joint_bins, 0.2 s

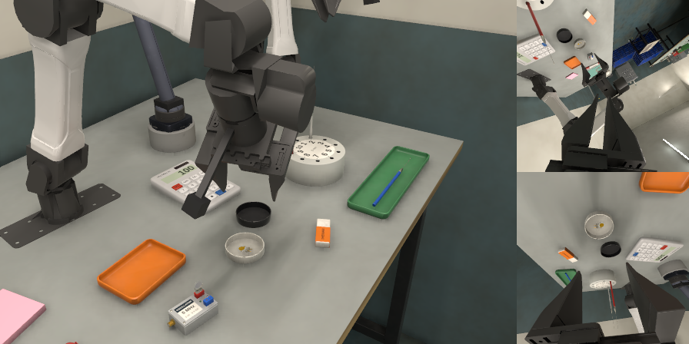R joints 16 17 87 80 60 -98, 371 -162 911, -20 46 -86, -92 -38 1, 75. L joints 30 -16 92 53 58 -68, 332 78 1112, 31 -78 -54, 80 -9 59, 16. Camera 766 -588 1286, -57 64 -51, 75 66 -1

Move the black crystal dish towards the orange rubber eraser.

155 128 137 121 132 132 254 128 128 128 128 128 128 54
